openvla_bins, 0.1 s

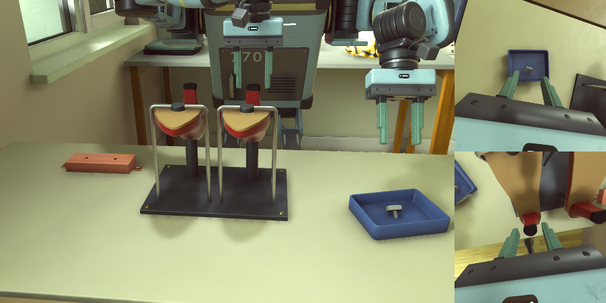R 53 -141 849, 2 91 40, -99 -2 10, 46. L 311 -25 759, -3 100 -9, -100 -2 8, 46. Base. Camera 436, -1 -91 -41

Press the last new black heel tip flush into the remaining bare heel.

128 126 127 128 128 128 106 128 128 128 128 128 128 106 128 128 128
